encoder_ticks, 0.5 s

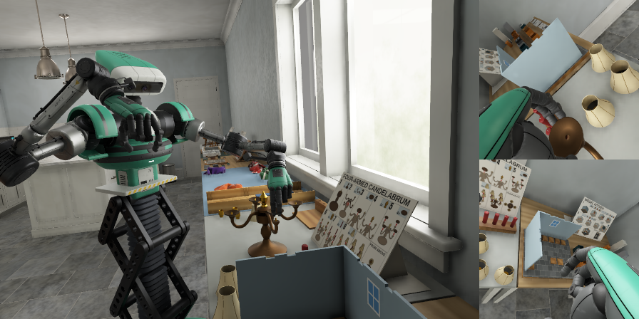R joints 47 70 -10 115 77 -95 20, 436 -335 463, -1 0 -100, 98 18 -1, 40, tips 15 9 117, 15 85 118, 6 43 74, -10 40 66, -22 39 59. L joints 64 23 -60 66 77 -62 -29, 593 47 205, -1 -1 -100, -50 87 0, 48, tips 15 -13 124, 24 -77 125, 7 -76 125, -10 -43 56, -22 -41 51. Torso joints 362. Base. Camera 1044 -833 538, -54 83 -16, 84 54 -8
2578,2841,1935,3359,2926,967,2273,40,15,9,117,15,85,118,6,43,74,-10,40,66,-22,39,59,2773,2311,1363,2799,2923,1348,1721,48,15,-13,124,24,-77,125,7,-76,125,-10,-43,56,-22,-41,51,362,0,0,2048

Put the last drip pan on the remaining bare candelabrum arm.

2578,2841,1935,3359,2926,967,2273,41,15,9,117,15,84,118,6,44,73,-10,40,66,-21,39,59,2764,2309,1362,2793,2920,1358,1714,33,16,-27,122,23,-69,124,7,-69,123,-10,-43,56,-21,-41,51,362,0,0,2048
